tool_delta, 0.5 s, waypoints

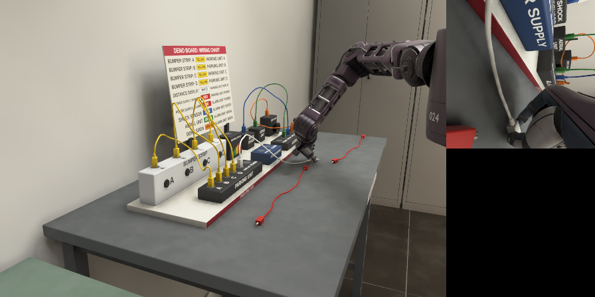R 316 383 1280, 60 77 24, -39 2 92, 1, tips 13 29 104, 13 49 106, 5 36 57, -8 33 51, -17 33 46. Base. Camera 396, 0 26 97, 100 1 0

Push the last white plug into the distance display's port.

R479499475500506501499t502512496i502487495m500501496r500500497l500501497 B500500500
